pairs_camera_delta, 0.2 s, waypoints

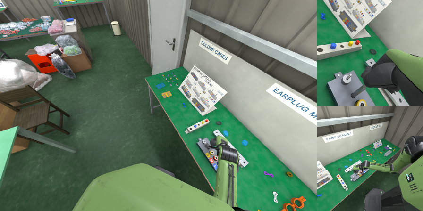R 358 258 689, 0 58 81, 57 -67 47, 0, tips 35 68 101, 21 42 65, 6 40 65, -10 37 63. Base. Camera 832, 0 -58 -81

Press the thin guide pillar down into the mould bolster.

position x=-2 y=+3 z=+3 rotation rx=+0.0 ry=-0.1 rz=-0.2 thumb thumb_x=+0 thumb_y=-2 thumb_z=+2 index index_x=+0 index_y=+0 index_z=-2 middle middle_x=+0 middle_y=+0 middle_z=-1 ring ring_x=+0 ring_y=+1 ring_z=-4 | base forward=+0 left=+0 turn_left=+0.0
